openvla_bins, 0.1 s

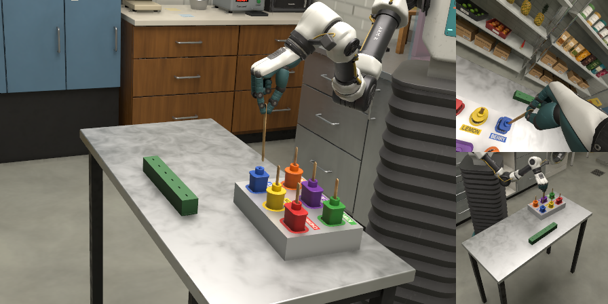R 83 -98 1348, -11 94 33, -96 -2 -26, 0, tips 16 40 124, 18 52 125, 6 45 63, -10 43 56, -22 41 51. Base. Camera 641, 7 -93 -36

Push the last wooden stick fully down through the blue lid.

128 131 129 127 131 131 0 128 128 128 128 128 128 128 128 128 128 128 128 128 128 128 128 128 128
